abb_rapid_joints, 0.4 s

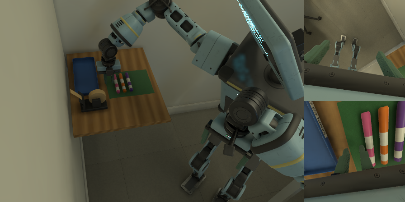R joints 63 112 -73 96 108 -52 -74, 255 -680 35, 0 0 -100, -82 57 0, 24. L joints 132 8 -68 92 -76 112 -92, 432 -8 335, 0 0 -100, 0 -100 0, 110. Torso joints 367. Base. Camera 891 35 963, -55 -37 -74, -64 76 10
T_ROB_R: MoveAbsJ [63.1,111.6,-72.6,95.8,108.2,-52.3,-74.0], vmax, fine, tool0;
T_ROB_R: g_MoveTo 23.5;
T_ROB_L: MoveAbsJ [132.1,8.4,-68.2,91.7,-76.3,112.5,-91.5], vmax, fine, tool0;
T_ROB_L: g_MoveTo 110.0;
Set_torso [366.6];
Set_base [0.0,0.0,0.0];

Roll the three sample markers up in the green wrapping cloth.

T_ROB_R: MoveAbsJ [62.2,108.3,-73.7,93.1,107.1,-50.1,-73.6], vmax, fine, tool0;
T_ROB_L: MoveAbsJ [132.1,8.3,-68.2,91.6,-76.3,112.5,-91.5], vmax, fine, tool0;
